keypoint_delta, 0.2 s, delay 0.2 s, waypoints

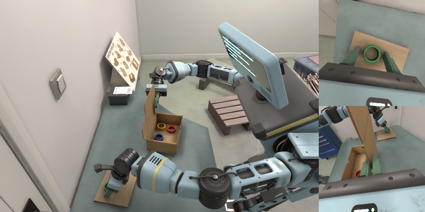R -41 717 898, -10 31 -94, -99 2 12, 6. L -226 837 510, -46 89 5, 11 0 99, 66. Base. Camera 864, -1 63 78, 100 2 0

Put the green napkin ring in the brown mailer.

R500500500495499501504499500 L500500500499500486502500514 B500500500
